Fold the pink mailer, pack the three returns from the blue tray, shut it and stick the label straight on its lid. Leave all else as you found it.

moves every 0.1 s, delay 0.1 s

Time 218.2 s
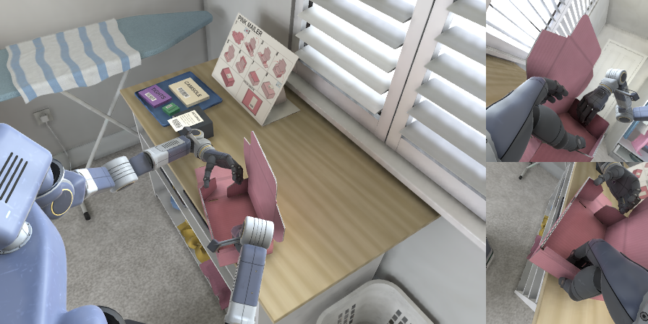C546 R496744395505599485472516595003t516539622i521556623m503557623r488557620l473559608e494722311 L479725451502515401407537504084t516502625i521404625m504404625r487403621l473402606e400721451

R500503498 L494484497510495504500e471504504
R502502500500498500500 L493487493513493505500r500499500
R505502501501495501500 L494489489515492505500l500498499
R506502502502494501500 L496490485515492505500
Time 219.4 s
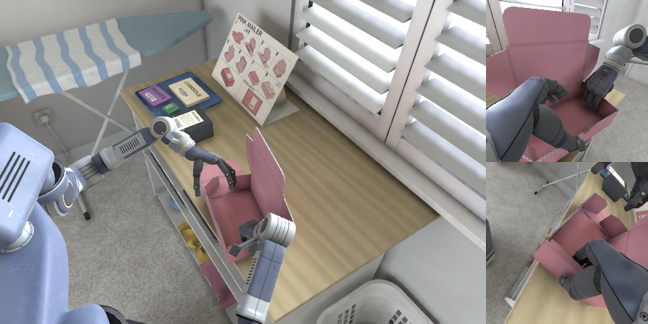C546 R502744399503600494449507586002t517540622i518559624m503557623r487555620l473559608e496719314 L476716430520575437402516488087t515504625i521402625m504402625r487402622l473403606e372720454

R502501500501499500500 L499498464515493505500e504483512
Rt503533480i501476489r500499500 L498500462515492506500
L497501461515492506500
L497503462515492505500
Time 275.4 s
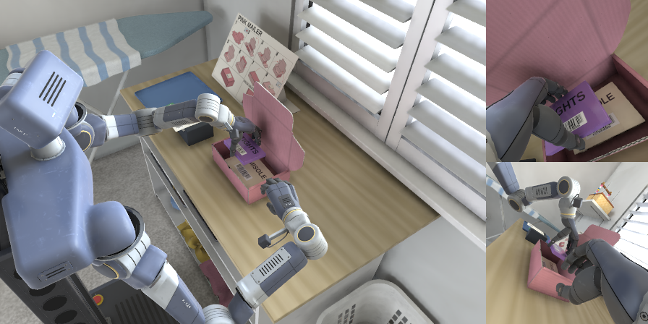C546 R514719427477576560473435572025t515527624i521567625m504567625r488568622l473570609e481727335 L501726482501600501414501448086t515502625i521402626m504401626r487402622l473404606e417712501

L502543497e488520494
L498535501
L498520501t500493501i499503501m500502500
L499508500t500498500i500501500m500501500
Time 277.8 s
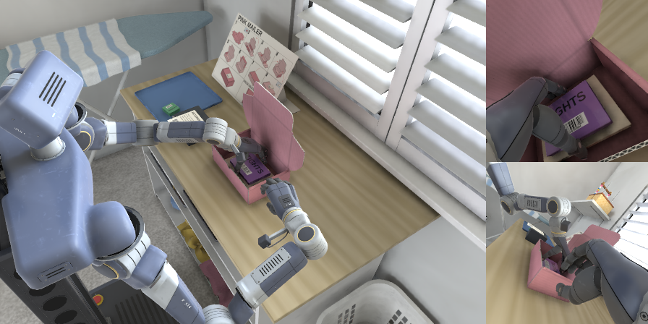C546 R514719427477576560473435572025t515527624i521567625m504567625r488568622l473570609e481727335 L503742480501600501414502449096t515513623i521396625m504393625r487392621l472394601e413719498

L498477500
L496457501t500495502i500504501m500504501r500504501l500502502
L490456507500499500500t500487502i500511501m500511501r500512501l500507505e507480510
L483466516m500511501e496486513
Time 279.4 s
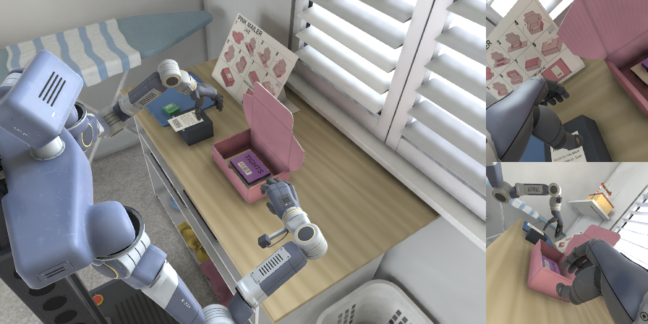C546 R514719427477576560473435572025t515527624i521567625m504567625r488568622l473570609e481727336 L462722534503600502419504442072t515497625i521410626m504410625r487409622l473409609e376718510

L461500533500496500500e476503496
L461501532500496500500e477502495
L460501532500495500500e478502495
L459502531500495500500e480501495
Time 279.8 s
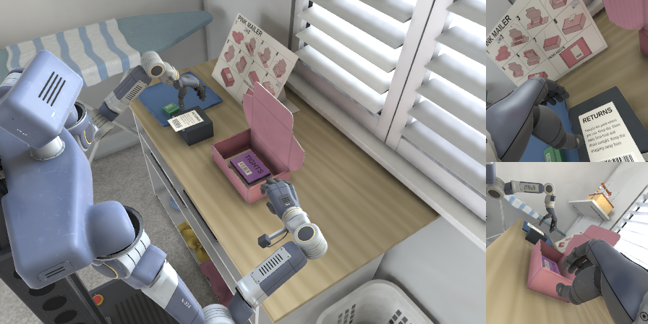C546 R514719427477576560473436572025t515527624i521567625m504567625r488568622l473570609e481727336 L445723549503600502423504437072t515497625i521410626m504410625r487409622l473408608e365720508

L461505530500496500500e481502494
L463509530500497500500
L465517528500497501500
L470522524
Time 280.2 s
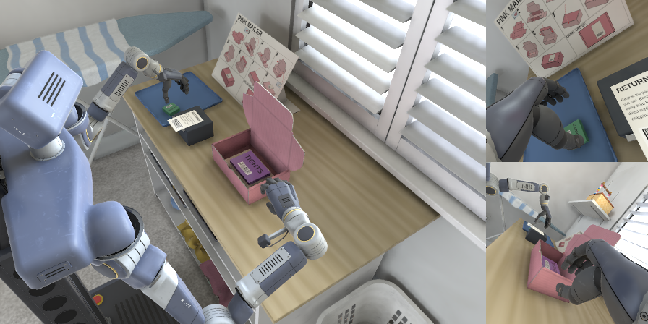C546 R514719427477576560473436572025t515527624i521567625m504567625r488568622l473570609e481727336 L428727563503600502426503433072t515497625i521410626m504410625r487409622l473408608e358721505

L482515513501499500500
L494504503
hold
L500498499
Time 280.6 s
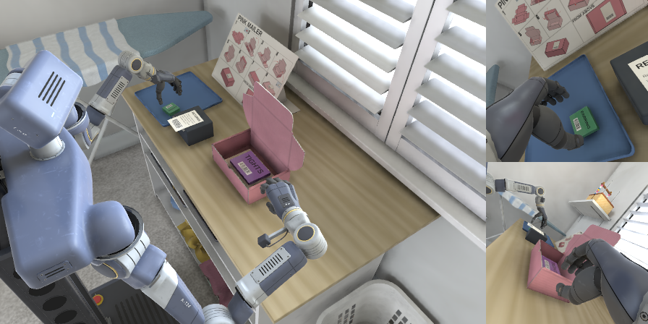C546 R514719427477576560473436572025t515527624i521567625m504567625r488568622l473570609e481727336 L424731566503600503427504432072t515497625i521410626m504410625r487409622l473408608e356723503

hold
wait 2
L500499498
hold
L500499499
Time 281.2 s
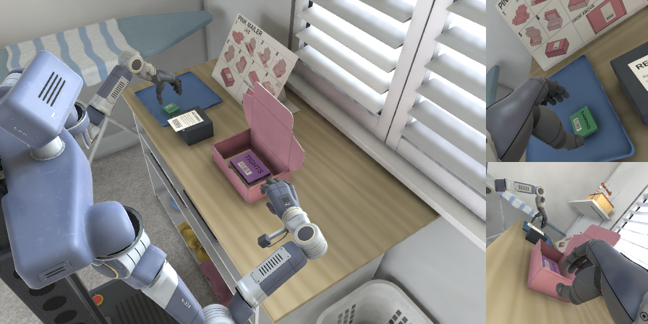C546 R514719427477576560473436572025t515527624i521567625m504567625r488568622l473570609e481727336 L424731566503600503427504432072t515497625i521410626m504410625r487409622l473408608e356723503

hold
hold
L500516499499500501500
L500531498
L500529498499500501500e500511489
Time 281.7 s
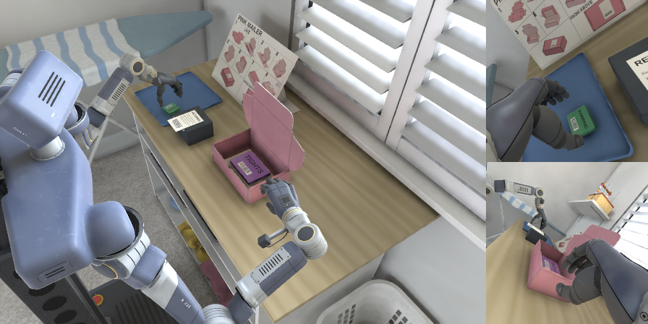C546 R514719427477576560473436572025t515527624i521567625m504567625r488568622l473570609e481727336 L424738566502600502427502432072t515497625i521410626m504410625r487409622l473408608e357726500

L499519499e499506493
L498515500e500505494
L499514499
L500508499
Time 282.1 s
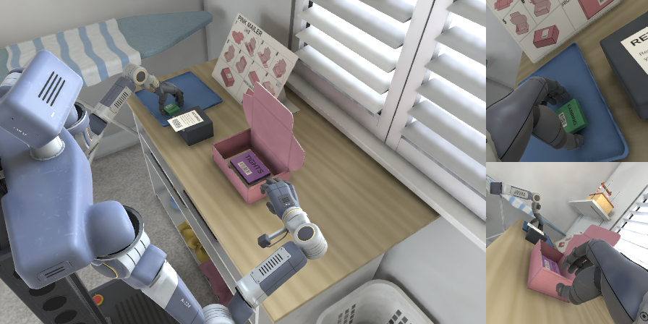C546 R514719427477576560473436572025t515527624i521567625m504567625r488568622l473570609e481727336 L424746566501600501427502432072t515497625i521410626m504410625r487409622l473408608e356729497

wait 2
Li500499500r500503500l500502501
Lt500495500i500501500m500502500
Lt501490500i500504500m500503500
Lt501488500i500505500m500503500
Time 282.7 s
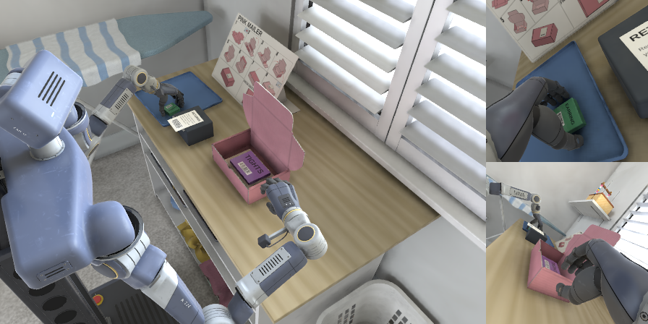C546 R514719427477576560473436572025t515527624i521567625m504567625r488568622l473570609e481727336 L424747566501600501427501432071t515496625i521410626m504411625r487411622l473410609e357729497

Lt501488500i500505500m500504500
Lt500501500i500499500m499500500
Lt500499500i500500499m500501500r500503500l500502500
Lt500501500l499500500
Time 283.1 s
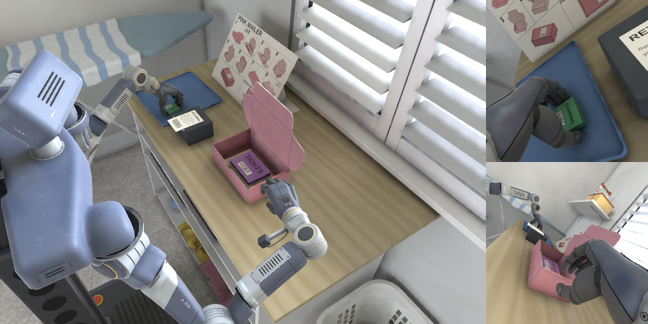C546 R514719427477576560473436572025t515527624i521567625m504567625r488568622l473570609e481727336 L424746566501600501427501432063t515491625i521414626m504414625r487412622l473410609e357729497

Lt500498500i500503500m500504500r500503500l500502500
Lt500497500i500502500m500501500r500503500l500502499
Lt500492500i500504501m500502500
Lt501487499i500505500m500502500
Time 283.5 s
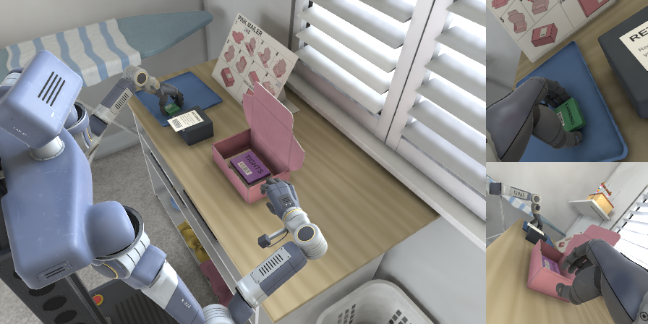C546 R514719427477576560473436572025t515527624i521567625m504567625r488568622l473570609e481727336 L424746566501600501427501432060t515491624i521416625m504416625r488416622l473416610e357729497

Lt501491500i500503500r500503500l499501500
Lt501489499i500505500m500504500
Lt500489499i500505500m500504500r500507500l500506500
hold
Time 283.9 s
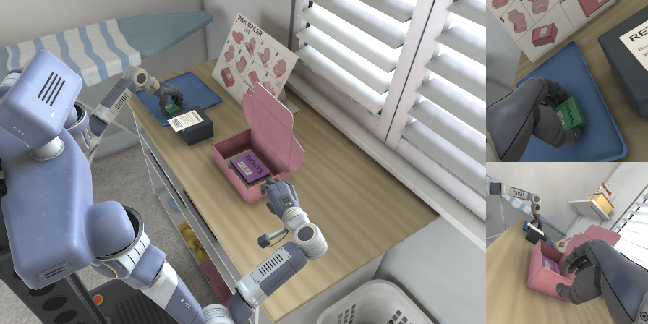C546 R514719427477576560473436572025t515527624i521567625m504567625r488568622l473570609e481727336 L424746566501600501427501432051t515485624i521420626m504419625r488419622l472417610e357729497

L500500500t501488498i500506499m500504499r500504500l500506500
L500496499i500506499r500501500
L500491499t500487498
L499481499r500502499
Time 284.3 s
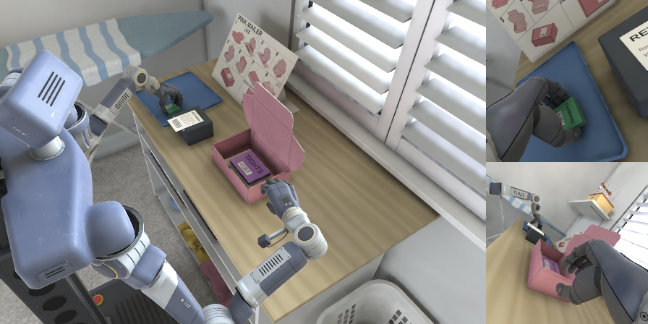C546 R514719427477576560473436572025t515527624i521567625m504567625r488568622l473570609e481727336 L424746566501600501427501432048t516484624i521421625m504421625r487421622l473424609e357728498

L499472499t499489499i500507499
L500465499
L500464500
L500477499
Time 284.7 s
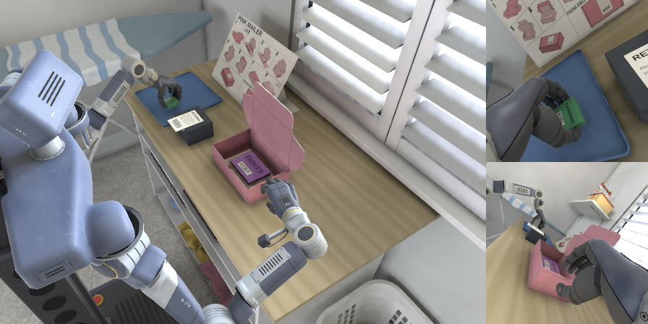C546 R514719427477576560473436572025t515527624i521567625m504567625r488568622l473570609e481727336 L424733566501600501427502432048t515485624i521422625m504421625r487421621l473424609e357723504

L499492499
hold
hold
hold
L514485496500502500500e504488511
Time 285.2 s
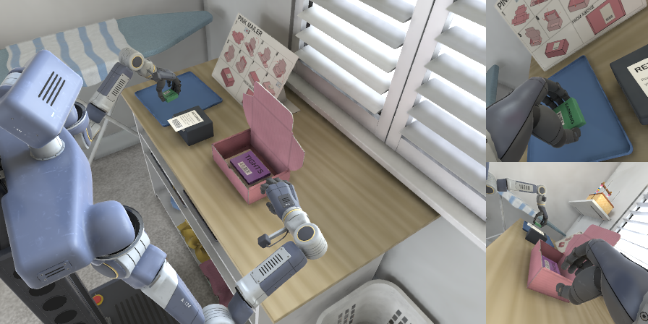C546 R514719427477576560473436572025t515527624i521567625m504567625r488568622l473570609e481727336 L424729566501600501427502432048t515485624i521422625m504421625r487421621l473424609e357722504

L529473491500504500500
L538480481500505500500
L541493471500505500500
L541498464500504500500
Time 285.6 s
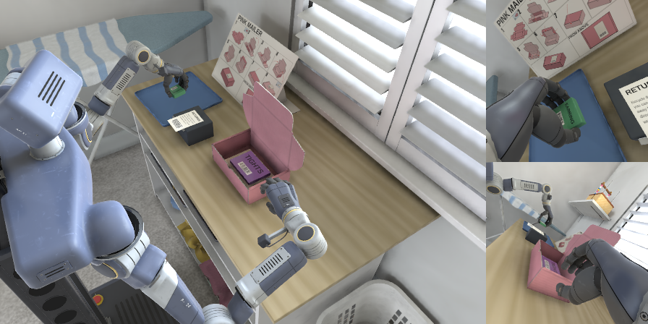C546 R514719427477576560473436572025t515527624i521567625m504567625r488568622l473570609e481727336 L437722560501600501423501437048t515485624i521422625m504421625r487421621l473424609e364717510

L539499462500503499500e519501503
L538499461500504499500e519500503
L536499461501504500500e522500502
L536500459500503500500e524499502
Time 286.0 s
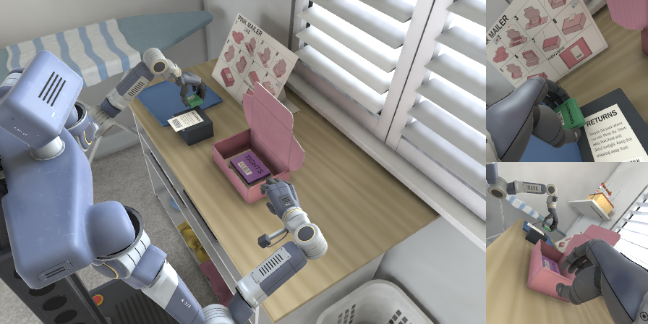C546 R514719427477576560473436572025t515527624i521567625m504567625r488568622l473570609e481727336 L455722543501600501419502441048t515485624i521422625m504421625r487421621l473424609e373717511

L535499458500503500500
L534499458500503499500
L534499458500503499500
L533500457e531494500
